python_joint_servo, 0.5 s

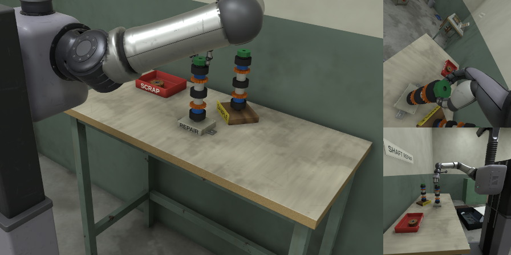R joints 135 58 48 107 -44 -56 -47, 454 -133 1014, 0 -3 -100, 23 97 -3, 32, tips 8 19 104, 21 63 105, 5 62 104, -8 34 50. Torso joints 743. Base. Camera -429 -761 1396, 71 52 -48, 61 -79 4
arm.servo_j([2.361, 1.014, 0.840, 1.863, -0.765, -0.976, -0.824])
arm.gripper.move(0.032)
arm.move_thumb(0.008, 0.019, 0.104)
arm.move_index(0.021, 0.063, 0.105)
arm.move_middle(0.005, 0.062, 0.104)
arm.move_ring(-0.008, 0.034, 0.050)
torso.move(0.743)
base.move(0.000, 0.000, 0.000)

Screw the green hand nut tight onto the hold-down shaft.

arm.servo_j([2.493, 1.048, 0.726, 1.988, -0.911, -0.816, -0.476])
arm.gripper.move(0.018)
arm.move_thumb(0.018, 0.025, 0.103)
arm.move_index(0.019, 0.060, 0.105)
arm.move_middle(0.005, 0.061, 0.104)
arm.move_ring(-0.008, 0.035, 0.048)
